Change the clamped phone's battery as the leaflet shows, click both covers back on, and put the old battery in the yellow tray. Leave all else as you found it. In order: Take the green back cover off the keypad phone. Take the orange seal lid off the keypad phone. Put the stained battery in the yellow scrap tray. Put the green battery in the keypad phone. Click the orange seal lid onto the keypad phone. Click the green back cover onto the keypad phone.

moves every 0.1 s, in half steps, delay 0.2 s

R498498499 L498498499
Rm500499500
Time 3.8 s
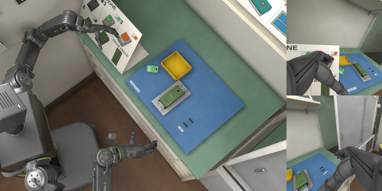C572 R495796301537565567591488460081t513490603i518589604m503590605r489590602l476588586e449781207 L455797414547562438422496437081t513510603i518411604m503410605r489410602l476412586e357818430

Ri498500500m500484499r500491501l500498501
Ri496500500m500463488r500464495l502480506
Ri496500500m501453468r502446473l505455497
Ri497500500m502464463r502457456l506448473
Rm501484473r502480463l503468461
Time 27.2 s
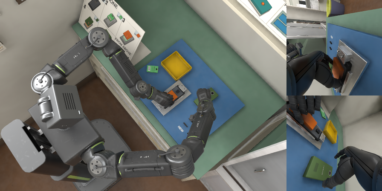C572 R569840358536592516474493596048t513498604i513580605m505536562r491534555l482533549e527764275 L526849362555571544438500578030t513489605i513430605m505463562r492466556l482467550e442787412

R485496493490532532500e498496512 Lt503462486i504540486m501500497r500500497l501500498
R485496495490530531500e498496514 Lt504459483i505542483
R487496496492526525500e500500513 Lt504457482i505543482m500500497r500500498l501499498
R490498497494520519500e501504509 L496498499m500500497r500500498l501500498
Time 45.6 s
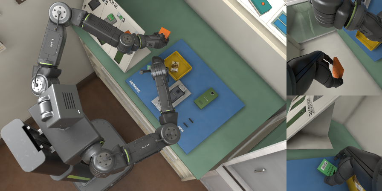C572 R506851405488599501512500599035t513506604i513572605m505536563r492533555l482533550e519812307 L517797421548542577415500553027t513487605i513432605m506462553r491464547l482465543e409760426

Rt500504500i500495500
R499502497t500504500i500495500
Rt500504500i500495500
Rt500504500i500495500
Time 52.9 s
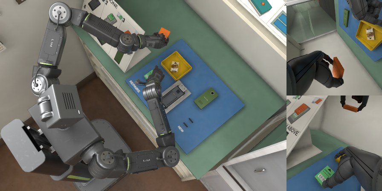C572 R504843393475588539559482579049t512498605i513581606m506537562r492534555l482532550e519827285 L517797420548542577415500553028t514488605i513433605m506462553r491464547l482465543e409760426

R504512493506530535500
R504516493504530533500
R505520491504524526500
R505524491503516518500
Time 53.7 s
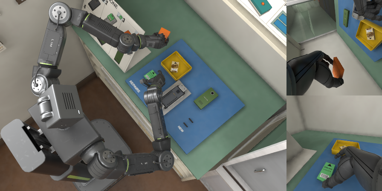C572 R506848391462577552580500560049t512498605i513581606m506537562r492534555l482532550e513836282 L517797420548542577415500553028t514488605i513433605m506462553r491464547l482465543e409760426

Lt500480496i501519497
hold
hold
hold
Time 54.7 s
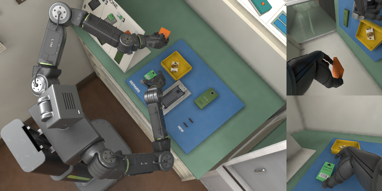C572 R506848391462577552580500559049t512498605i513581606m506537562r492534555l482532550e513836282 L517797420548542577415500553028t513487605i513433605m506462553r491464547l482465543e409760426

R495504503
R489512507500502500500
R485524514
R482530517t500502500i500498500
R485530516t500504500i500496500
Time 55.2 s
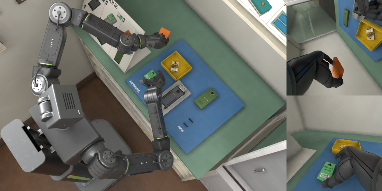C572 R506850392462577552581500559049t512498605i513581606m506537562r492534555l482532550e512837282 L517797420548542577415500553028t513487605i513433605m506462553r491464547l482465543e409760426

R489524509
R495514503t500503500i500497500
Rt500503500i500497500
Ri500496500
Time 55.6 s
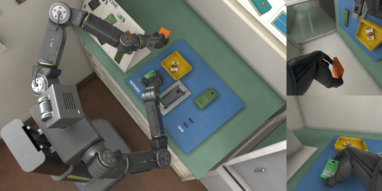C572 R503854395462577552581500559043t513501605i513577606m506537562r492534555l482532550e510839284 L517797421548542577415500553028t513487605i513433605m506462553r491464547l482465543e409760426

Rt500504500
Rt499504500i500496500
R498502499i500496500
Rt499504500
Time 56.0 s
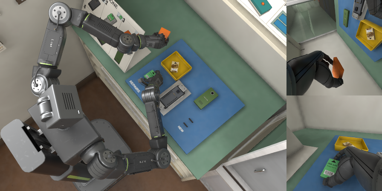C572 R503854395462577552581500559041t514502605i513575606m506537562r492534555l482532550e510839284 L517797420548542577415500553028t513487605i513433605m506462553r491464547l482465543e409760426

Ri500496500
Rt499500500i499500500
Rt499504500i500495500m500500499l500500499
Rt499509500i500490500m500500497r500500497l500500498
hold
Rt499510500i500490500m500500497l501500498
R498500499m500500497r500500498l501500498
R498498499
Rm500500497r500500498l500500498e506494502
R498496499
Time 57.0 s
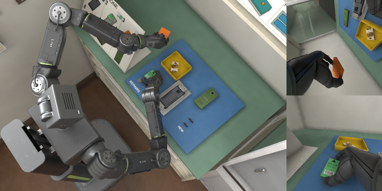C572 R503854395462577552581500559038t514504605i513573605m506537558r492534552l483533548e510840284 L517797420548542577415500553028t513487605i513433605m506462553r491464547l482465543e409760426

R498494499m500500498r500500498l500500498
R499484497m500500498r500500498
R499468497
R509452486
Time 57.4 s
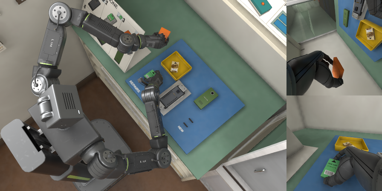C572 R503854395462577552581500559038t513504605i513572605m506537555r492534550l482533546e510839285 L517797421548542577415500553028t513487605i513433605m506462553r491464547l482465543e409760426

R523440465498500499500t501510500m500501498r500501499l500501499 Lt500480496
R542446438494498498500
R558464413490498499500 L499498497
R572482397490496499500r499501499l500501499e534454404
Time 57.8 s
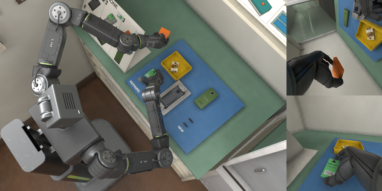C572 R505848393462577552581500559038t513504605i513572605m506537554r492534549l482533544e512837284 L517797421548542577415500553028t513487605i513432605m506462553r491464547l482465543e409760426

R577494388487496500500e529450392
R579498388488496498500
R573498393488496498500
R561502410
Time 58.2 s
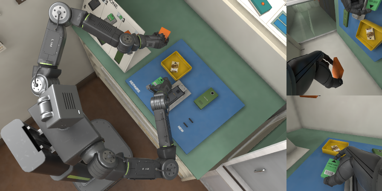C572 R515844378462580547580503560038t513504605i513573605m506538552r491535548l482534543e518830270 L517797420548542577415500553027t512487604i513432605m506462553r491464547l482465543e408760426

R543508436494498500500
R525510462
R512508481
hold
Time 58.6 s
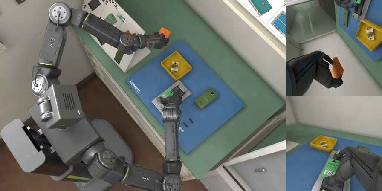C572 R526844363462582543579505561038t513504605i513573605m506538552r491535548l482534543e519823255 L517797420548542577415500553027t512487604i513432605m506462553r491464547l482465543e409760426

hold
R498498499
hold
hold
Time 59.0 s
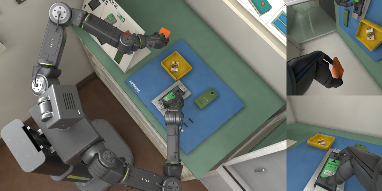C572 R527845360462582542579506561038t513504605i513573605m506538552r491535548l482534543e519822253 L517797420548542577415500553027t512487604i513432605m506462553r491464547l482465543e409760426

hold
R499504502 Lt503481496i502520496
R499510504498500499500
R499512504
R497512501
R497506501
R495504503502500501500
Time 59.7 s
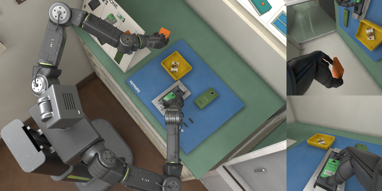C572 R528847361462583541579506561038t513504605i513573605m506538552r491535548l482534543e519823254 L517797420548542577415500553028t513488604i513433605m506462553r491464547l482465543e409760426

R496502501510502507500
R498504499517502512500t502509500r500501499l500501500
R503504499517502512500
R506502502
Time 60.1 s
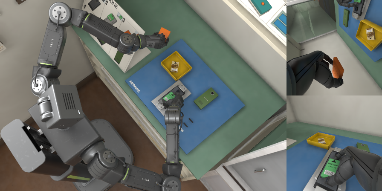C572 R527848362461582542579506561038t513504605i513573605m506538552r491535548l482534543e518824254 L517797420548542577415500553028t513488604i513433605m506462553r491464547l482465543e409760426

R503502503506500500500
R499502502506500494500 Lt500480496
R498502499507500492500
R497502497507500492500
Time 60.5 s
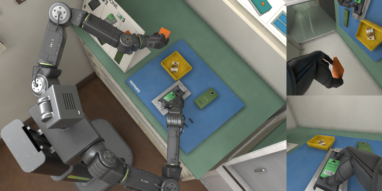C572 R528848362457576548579506561038t514504605i513572606m506538552r491536547l482535543e517825252 L517797420548542577415500553028t513488604i513433605m506462553r491464547l482465543e409760426

hold
R497500497t500508500i500494500
Rt500503500i500498500
R497496497t500499500i500501500
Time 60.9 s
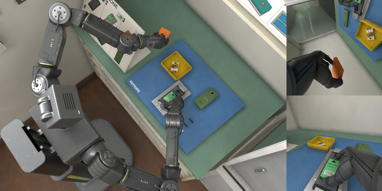C572 R528849362461576551579500561039t514504604i513572606m506538552r491536547l482535543e516825250 L517797420548542577415500553028t512487604i513433605m506462553r491464547l482465543e409760426

Rt500498500i500501500
R498496499t500498500i500501500
Rt500497500i500502500
Rt500497500i500503500
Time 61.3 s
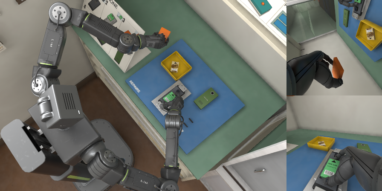C572 R528849361461577551579500561041t514502604i513574606m506538552r491536547l482535543e516825250 L517797420548542577415500553027t512487604i513433605m506462553r491464547l482465543e409760426

Rt500498500i500504500m500499502r500500501l500500501
Rm500499506r500497503l501498504
R498492499t499500500i500502500m500498506r500499504l500499503 L498498493499502502500
R498480499501500498500m500499506r500499503l501498504 L502498482497504503500
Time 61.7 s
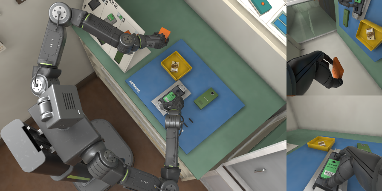C572 R528849361461577551579500561046t514499604i512577606m506538553r491536547l481535543e516825250 L517797420548542577415500553027t512487604i513433605m506462553r491464547l482465543e409760426

R504468499500496494500i500501500m500500505r500500505l500499503 L505498458494510506500t503480497
R513458500498488485500l501499503 L510496428486514510500e525458472
R523460501497480476500r500500504 L513496399483520514500e533444462
R527470500496474467500 L517496378478526516500e542438452
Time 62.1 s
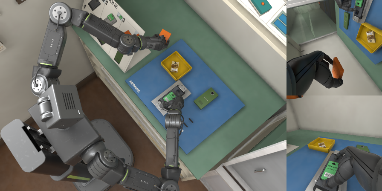C572 R528846362462577551579498562046t513499604i512579606m506536561r492534553l482533548e517824250 L517797417549545575417499555028t512488605i513433605m506462553r491464547l482465543e409759426

R531482501495472463500t500498500i500502500r500500501l500500501 L518496367478528518500e544440447
R531490501495470461500 L519496366475530519500t501480496e547436435
R533494502495470461500t500499500 L519500366475530519500e550436428
R533494502495470461500 L518510367475528519500
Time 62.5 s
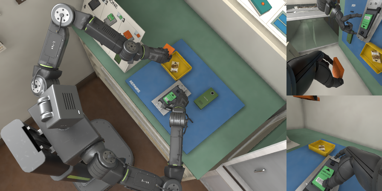C572 R533841362470585544568487572048t513498604i512580606m506537562r492534556l482533550e519820251 L521797397554557562425499566028t513488605i513433605m506462553r491464547l482465543e415750419

R531496501495470463500 L515534383480524517500
R533496502495470461500 L511572409486516510500
R531498501495470463500 L507606437
R530498503495470461500 L505628456
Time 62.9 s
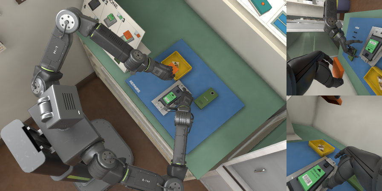C572 R539841361482591537550476583049t513497604i512581606m506537562r492534556l482533550e521818253 L524800376555570546436500576028t513488605i513433605m506462553r491464547l482465543e423741408

R530498503495472461500 L503634463498502499500
R531498501495472461500 L502636465t500480496
R532498499495470461500 L501632465
R532498499495470461500 L500626466
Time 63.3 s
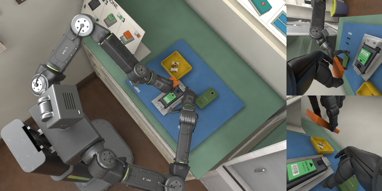C572 R545841362496594533530470591049t513497604i512581606m506537562r492534556l482533550e522816254 L525821368555572543437501578028t513488605i513433605m506462553r491464547l482465543e434756411

R532496499495470461500 L500604473e532604499
R529498501495470461500 L500578481e522580496
R531498501494470460500 L498548487e511554499
R529498501494470460500
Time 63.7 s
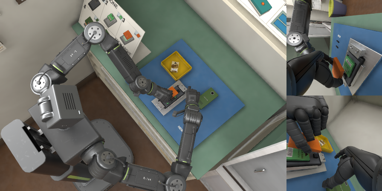C572 R551841362511594531507468594049t513497604i512581606m506537562r492534556l482533550e523814256 L526841363555572543437501578028t512488605i513433605m506462553r491464547l482465543e441774412

R532500499495472463500
R532498499495472463500
R532498499495470461500
R532498499495470461500 L497500501
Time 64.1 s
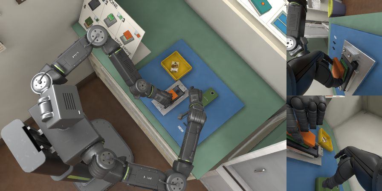C572 R557841362526591531485472595049t513497604i512581606m506537562r492534556l482533550e524814257 L526845362555571543438501578028t512488605i513433605m506462553r491464547l482465543e443781412

R532500499495470461500
R532500499495470461500
R532502499495470461500
R532504499495470461500
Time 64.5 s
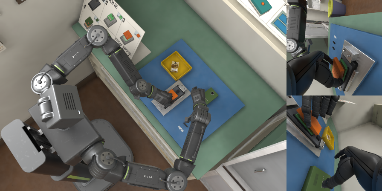C572 R563841362540585535464480591049t513497604i512581606m506537562r492534556l482533550e524813259 L526845362555572543438501578028t512488605i513433605m506462553r491464547l482465543e443781412

R532508499495472463500
R532514497494474465500
R528520498496480472500
R521526498496486480500
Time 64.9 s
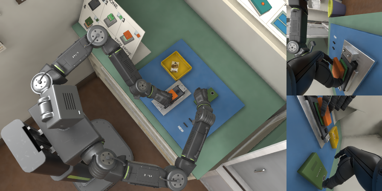C572 R569842362551576540446492584049t513497604i512581606m506537562r492534556l482533550e525814262 L526845362555572543438501578028t512488605i513433605m506462553r491464547l482465543e443781412

R513524500497492489500
R506516500e500500506
hold
hold
